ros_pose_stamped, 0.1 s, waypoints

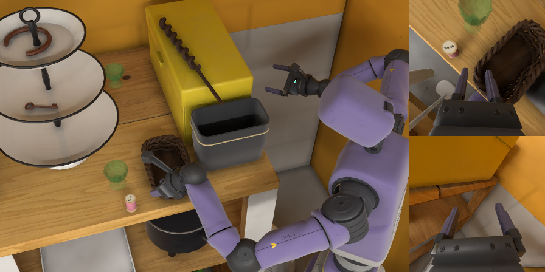R 427 -352 54, 98 -5 -19, 6 -84 53, 68. L 515 205 64, 63 -12 -76, -12 -99 6, 32. Camera 3 955 1200, 31 -62 -72, -89 -46 1
right_pose: {position: {x: 0.4269, y: -0.3518, z: 0.0538}, orientation: {x: 0.744, y: 0.199, z: 0.606, w: 0.197}}
right_gripper: {position: 0.0680}
left_pose: {position: {x: 0.5150, y: 0.2047, z: 0.0635}, orientation: {x: 0.938, y: -0.043, z: 0.339, w: 0.050}}
left_gripper: {position: 0.0318}

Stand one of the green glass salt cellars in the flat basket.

right_pose: {position: {x: 0.4270, y: -0.3517, z: 0.0541}, orientation: {x: 0.741, y: 0.200, z: 0.611, w: 0.195}}
left_pose: {position: {x: 0.5325, y: 0.2132, z: 0.1012}, orientation: {x: 0.930, y: -0.008, z: 0.365, w: 0.044}}
